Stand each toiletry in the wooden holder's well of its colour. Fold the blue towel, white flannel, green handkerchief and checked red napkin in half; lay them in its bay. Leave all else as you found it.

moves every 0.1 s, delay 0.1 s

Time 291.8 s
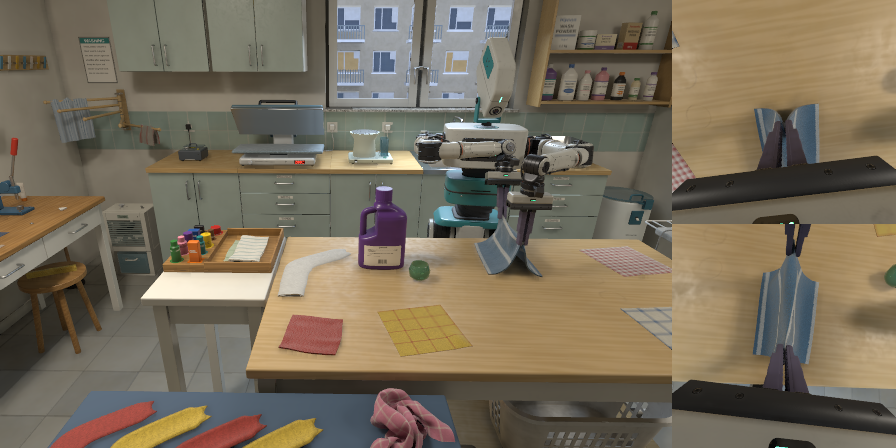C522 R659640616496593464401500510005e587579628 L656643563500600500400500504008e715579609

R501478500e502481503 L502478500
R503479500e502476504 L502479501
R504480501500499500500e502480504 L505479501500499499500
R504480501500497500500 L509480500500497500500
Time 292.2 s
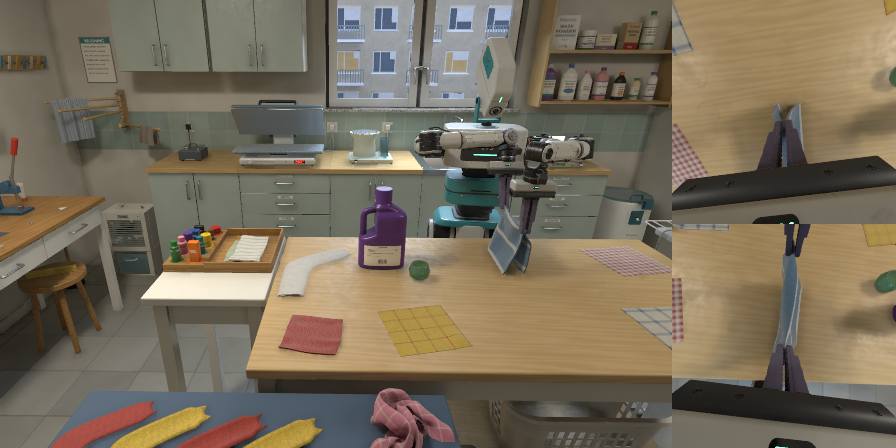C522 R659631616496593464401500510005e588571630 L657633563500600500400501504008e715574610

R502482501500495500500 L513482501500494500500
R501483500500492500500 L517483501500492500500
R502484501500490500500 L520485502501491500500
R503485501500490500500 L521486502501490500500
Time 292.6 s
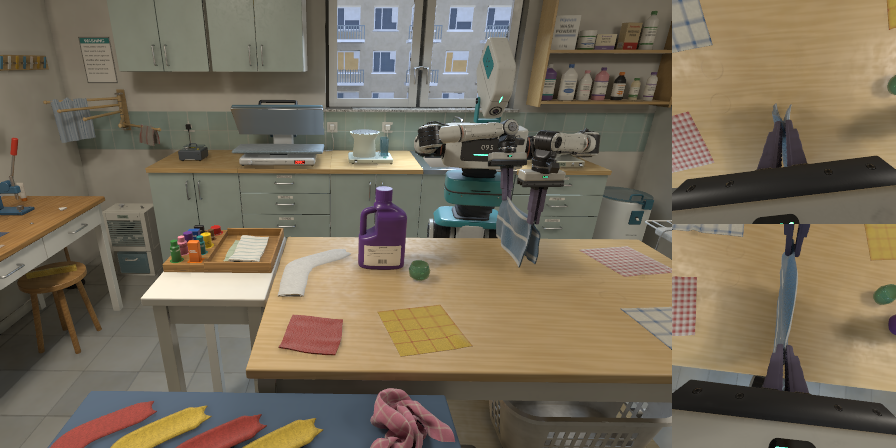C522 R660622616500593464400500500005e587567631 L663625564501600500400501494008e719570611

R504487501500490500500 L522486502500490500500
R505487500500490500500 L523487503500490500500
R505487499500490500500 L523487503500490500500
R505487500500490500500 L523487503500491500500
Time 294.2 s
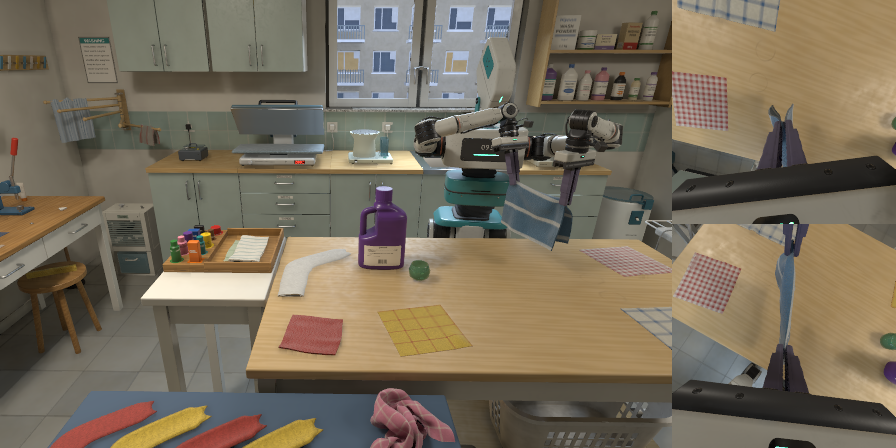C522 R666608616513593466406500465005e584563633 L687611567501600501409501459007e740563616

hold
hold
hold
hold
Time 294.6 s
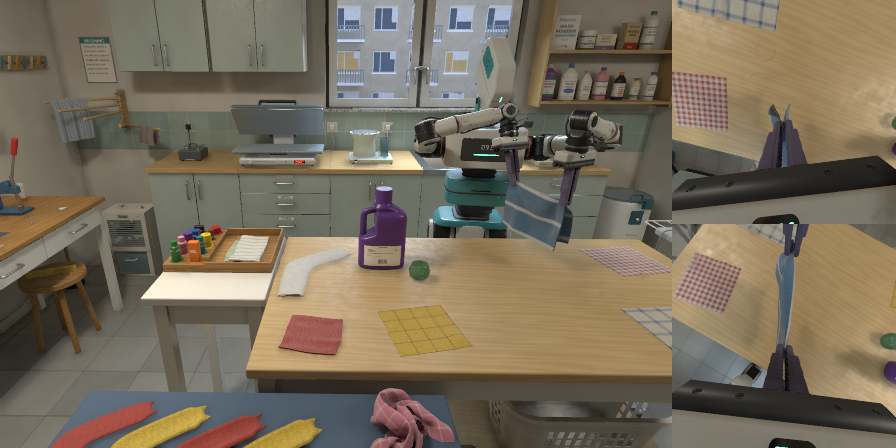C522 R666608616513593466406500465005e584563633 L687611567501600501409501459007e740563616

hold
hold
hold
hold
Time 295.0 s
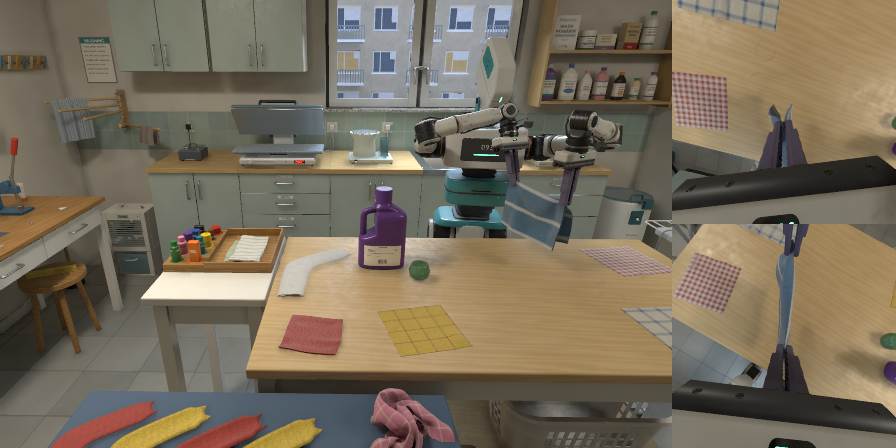C522 R666608616513593466406500465005e584563633 L687611567501600501409501459007e740563616

hold
hold
hold
hold
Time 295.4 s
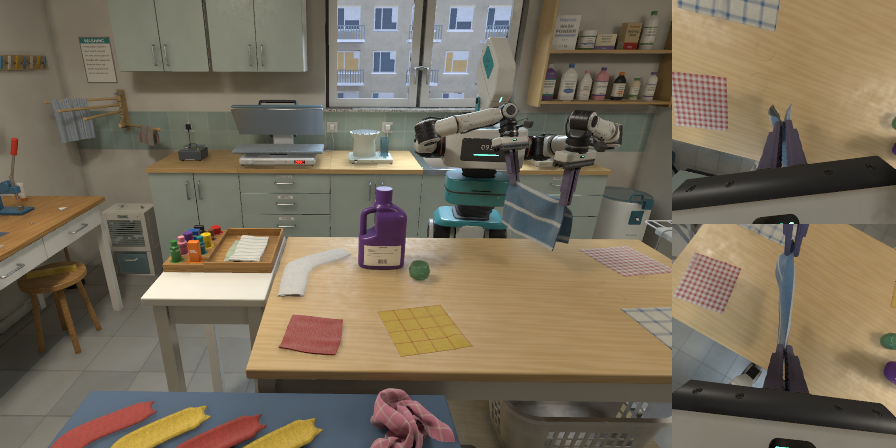C522 R666608616513593466406500465005e584563633 L687611567501600501409501459007e740563616

hold
hold
hold
R500496500 L500496500
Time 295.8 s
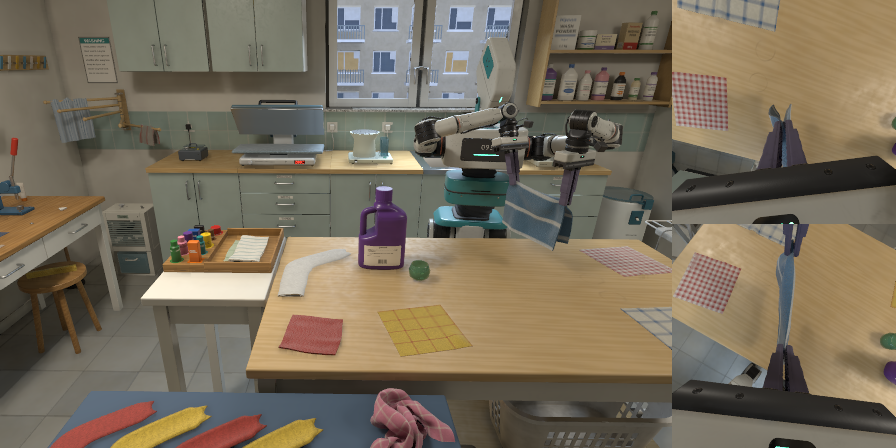C522 R666608616513593466406500465005e584563633 L687611567501600501409501459007e740563616

R500493500 L500493500
R500489501 L500489500
R500486501 L500486500e495487503
R500486500500499499500 L500486500e495485504
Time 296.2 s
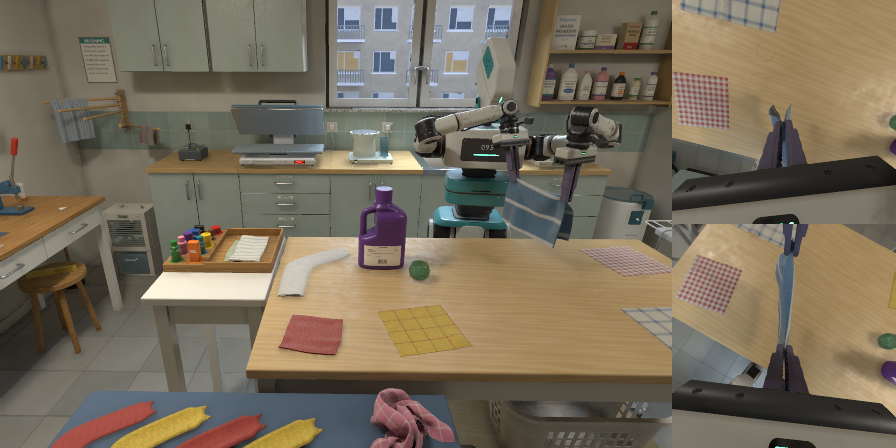C522 R666605616513593466406500465005e585561633 L687607567500600501409501459007e739562616

R500488500 L500488500e496489503
R500491500 L500491500
R500494500 L500494500
hold
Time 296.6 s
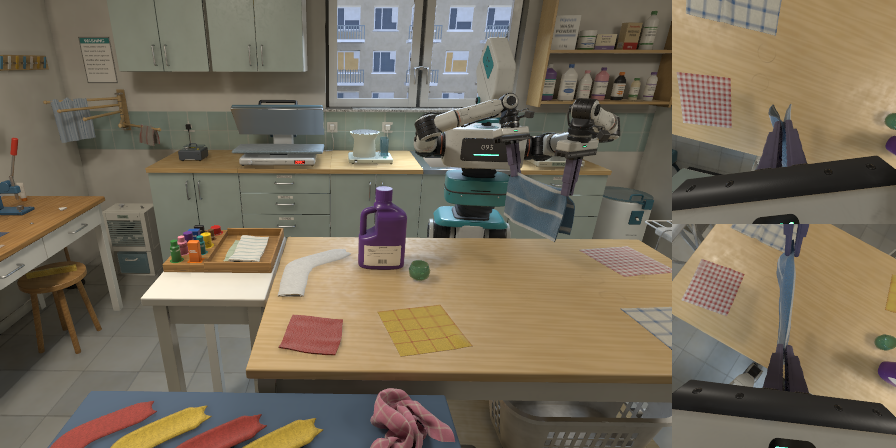C522 R666600616514593466406501465005e585559634 L687603567501600501409501459007e738557617

hold
hold
L500500500
hold
B499500498
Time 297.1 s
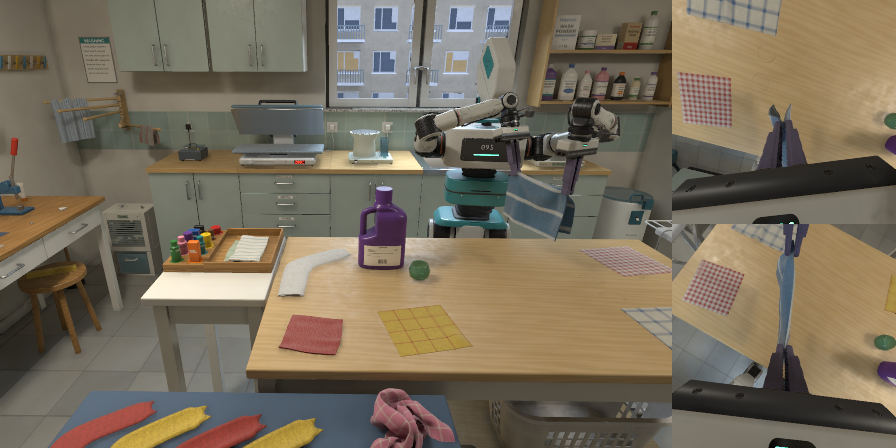C522 R665599616514593466406501465005e585559634 L687602567501600501409501459007e738557618

B498500492
B497500484
B495500477
L499500500 B493500470
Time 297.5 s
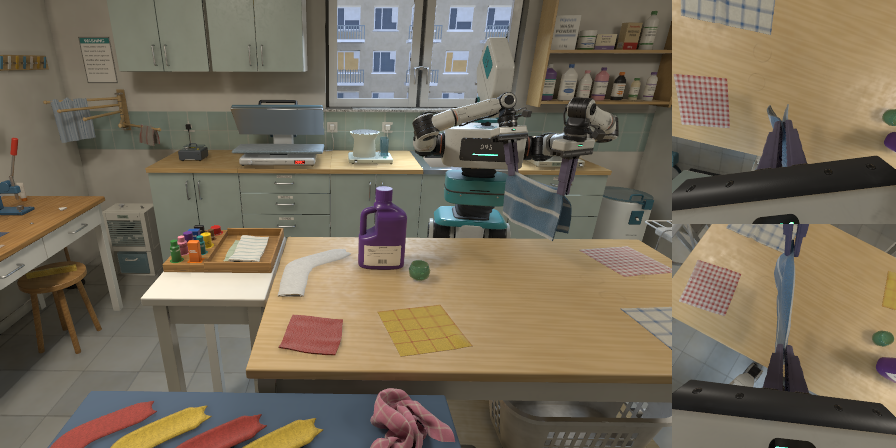C522 R663599617512593466405501468005e583559637 L682602568501600501407501462007e735557616

R500499501500500500500 B491500464
L499499500 B489501457
R500500500 B488501451
B487501445
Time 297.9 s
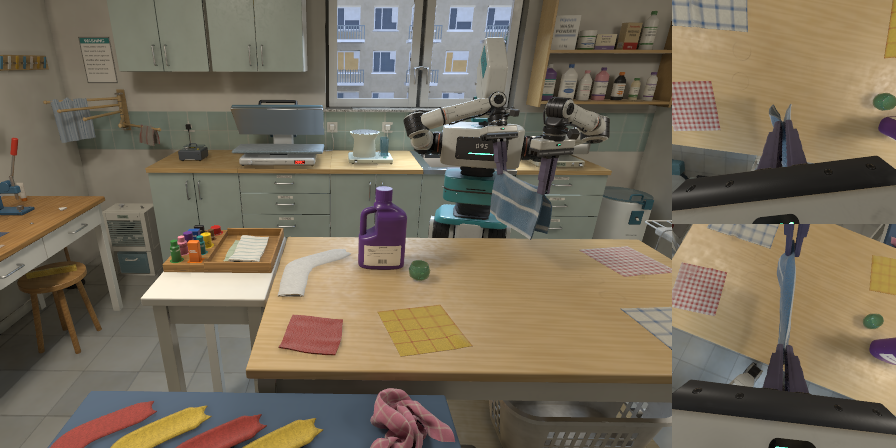C522 R653599622508593465402501479005e577559649 L666602570501600501403501474007e725557613

R499500500 L499500500 B486500440
B485501435
B484501431
B482501427
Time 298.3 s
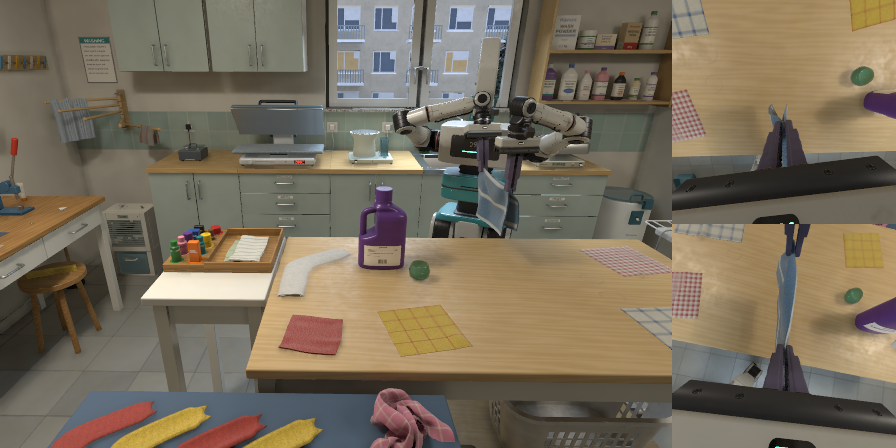C522 R637599631501593464400501499005e569559672 L641602578501600501400501493007e708557608

B482501425
R500500501500501500500 B481501422
L500500500 B481502420
B481502419
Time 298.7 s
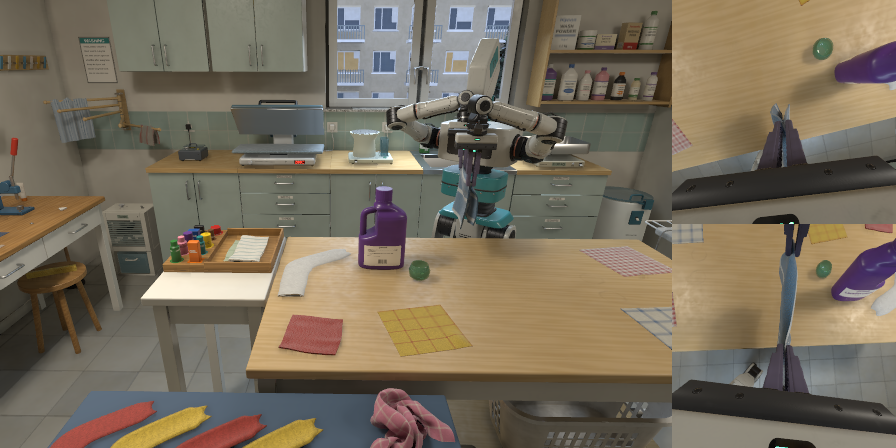C522 R622600647493593464403501523005e565559702 L613602594501600500401501517007e686557608

B481502419
L500500500 B481501419
L500500500499500500497 B481501419
B481501420
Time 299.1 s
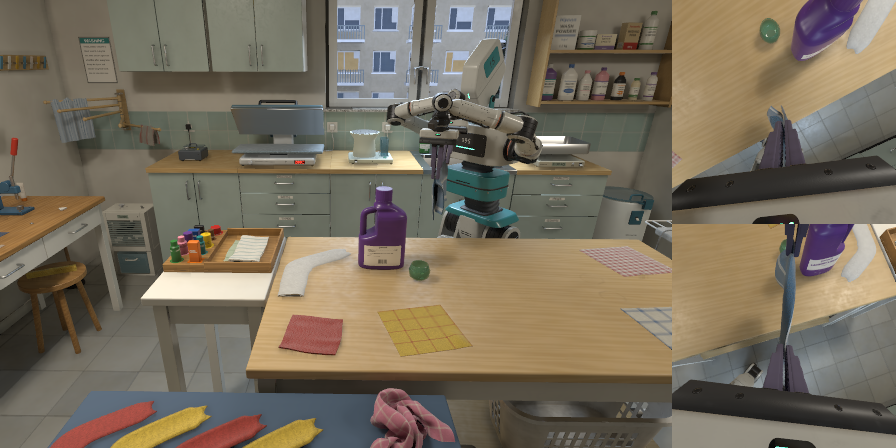C522 R611599667484593467411501546005e569559735 L588602619501600500409501541005e662557613

B481501423
B482501426
B483501429
B484501433
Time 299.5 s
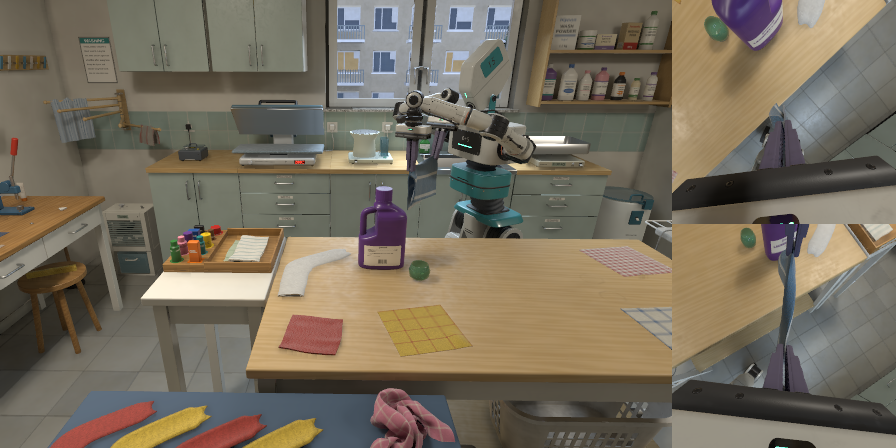C522 R605599688477593472425501566005e581559764 L572602646501600499421502561005e642557624

B485501438
B487501443
B488501448
B489501453
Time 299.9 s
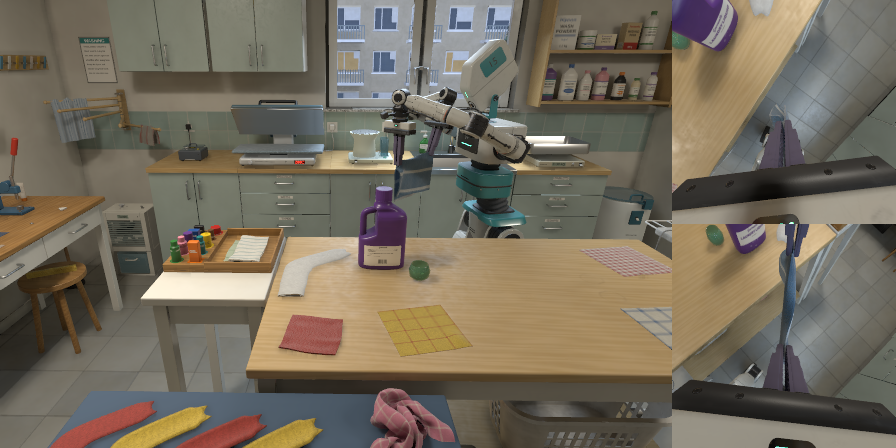C522 R604599705472593477439501579005e595559786 L563602670501600499434502575004e627557636

B490500460
B492500467
L500500499 B494500474
R500500499 B495500480
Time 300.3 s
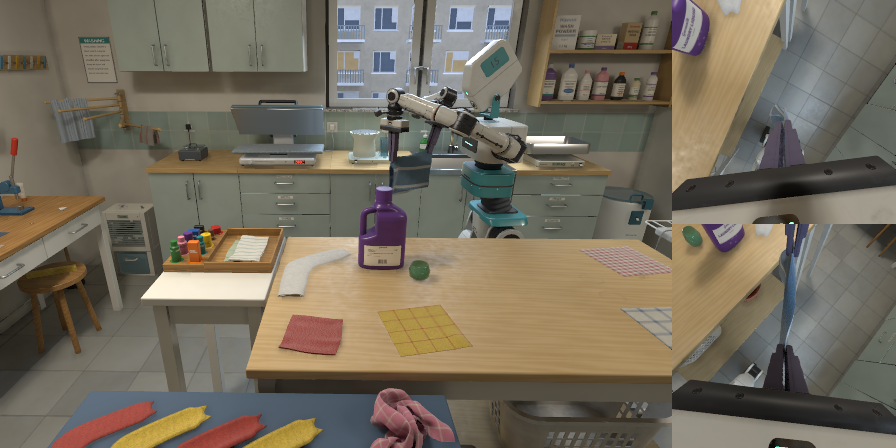C522 R605599716469593480449501586005e606559798 L561602686501600499443502582004e619557645

L500500499 B497500487
R500500499500500500500 L501500499
L500500499 B502500500
B507500501
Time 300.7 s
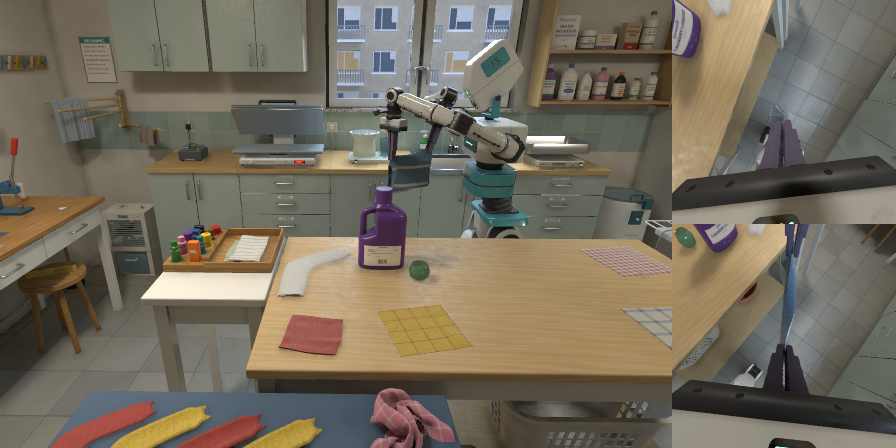C522 R605599718469593481451501587005e611559801 L560602690500600499446501584004e617557648

B513500500
R499500501 B518500500
B523500500
B528500500
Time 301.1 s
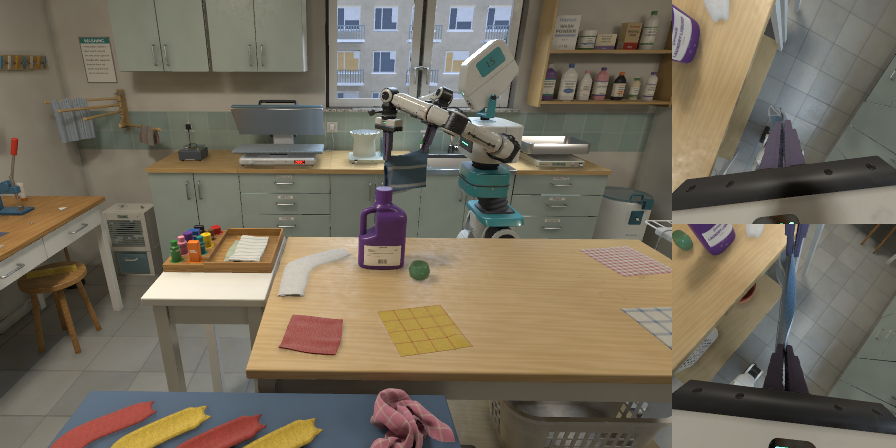C522 R599599718469593481451501587005e605559801 L554602690500600499446501584004e612557648

B533500500
B538500500
B542500500
B546500500
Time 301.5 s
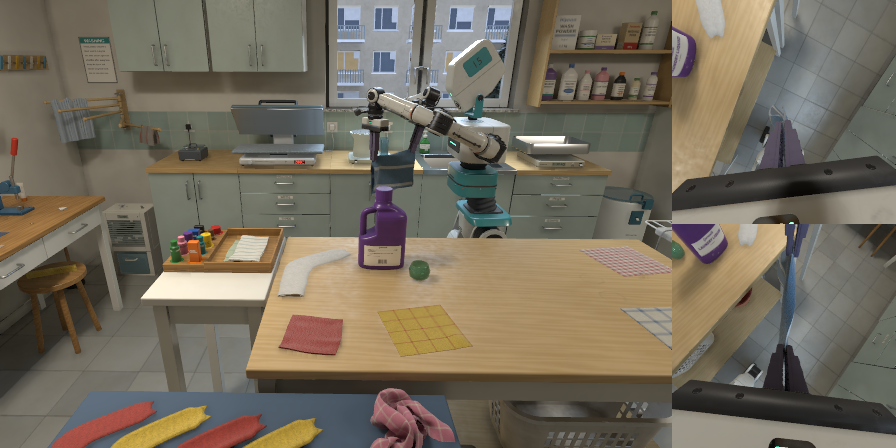C522 R583599718469593481451501587005e591559801 L538602690500600499446501584004e598557648

B550500500
B554500500
B557500500
B560500499
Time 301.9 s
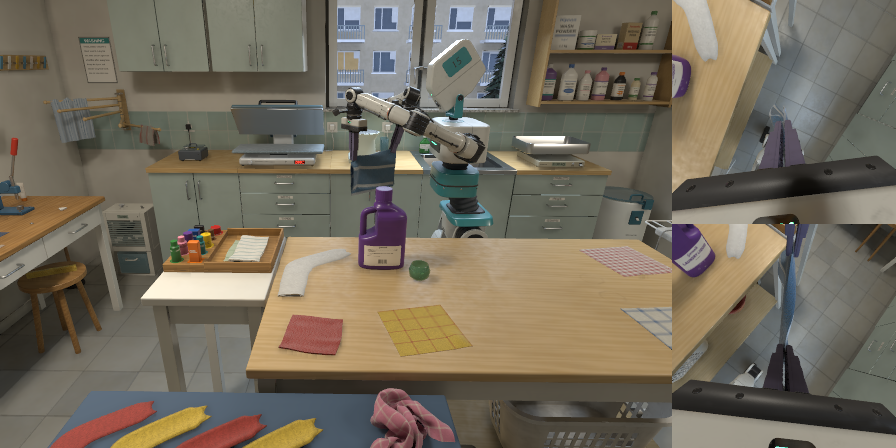C522 R560599718469593481451501587005e569559801 L515602690500600499446501584004e576557648

B563500499
B566500500
B568500501
B570500500
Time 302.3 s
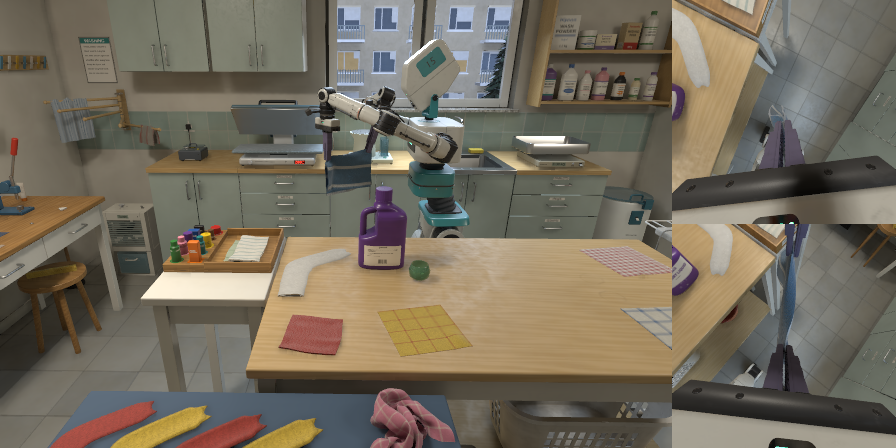C522 R531599718469593481451501587005e541559801 L487602690501600499446501584004e547557648

B571500500
B571500500
B572500500
B572500500
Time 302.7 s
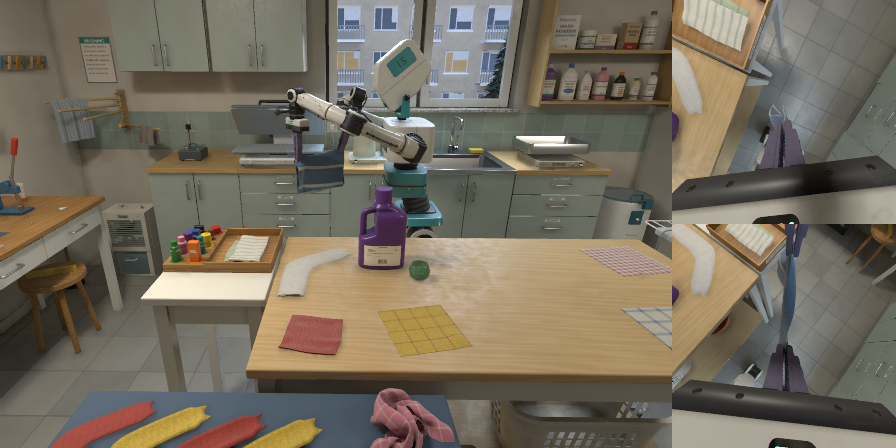C522 R499599718469593481451501587005e509559801 L455602690501600499446501584004e516557648

B572500500
B571500500
B570500500
B569500500
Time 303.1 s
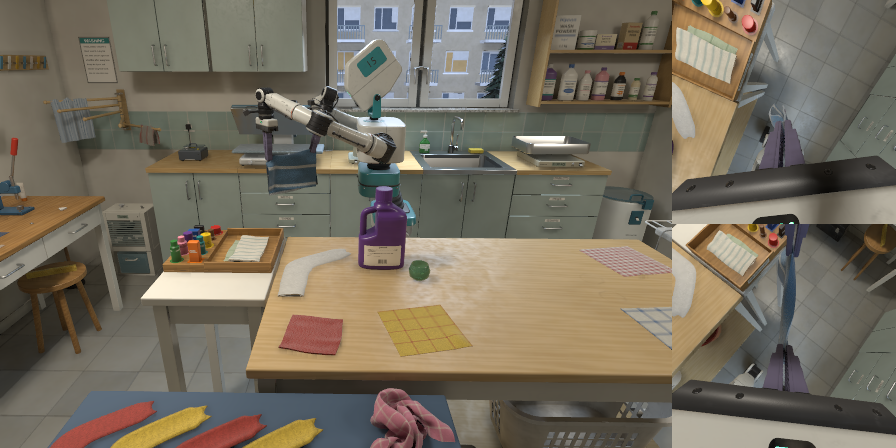C522 R467599718469593481451501587005e477559801 L422602690501600499446501584004e484557648

B567500500
B565500500
B562500500
B559500500
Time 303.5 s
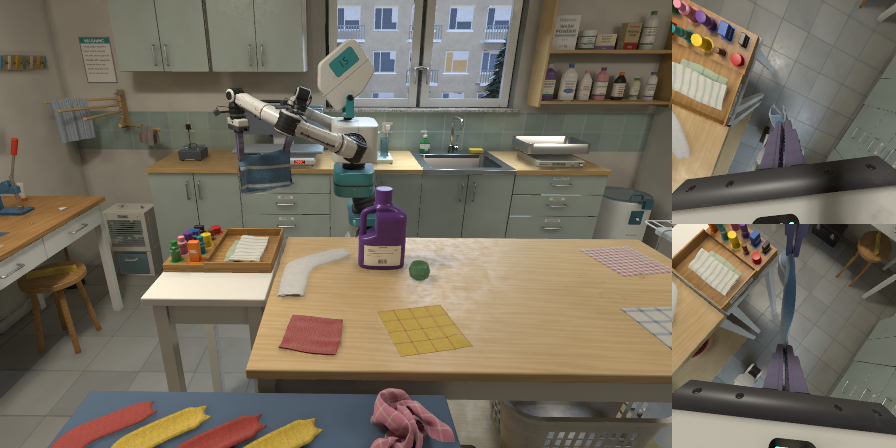C522 R437599718469593481451501587005e446559801 L393602690501600499446501584004e453557648

B556500500
B553500500
B549500500
B544500500
